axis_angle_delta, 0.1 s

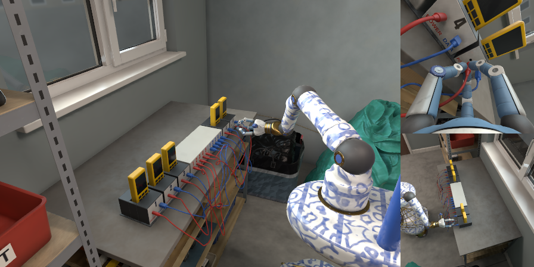R 596 -444 806, 99 3 -14, 9 -87 49, 5, tips 0 -9 145, 10 6 146, -10 5 146. Base. Camera 133 868 1501, 42 -78 -47, -89 -46 -4

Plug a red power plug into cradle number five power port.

position: 0.2 0.0 -0.1; rotation: -0.34 0.15 -0.93 0.2; gripper: 3.5; thumb: 0.0 2.6 -1.9; index: -3.5 -2.0 -3.2; middle: 3.5 -2.0 -3.3
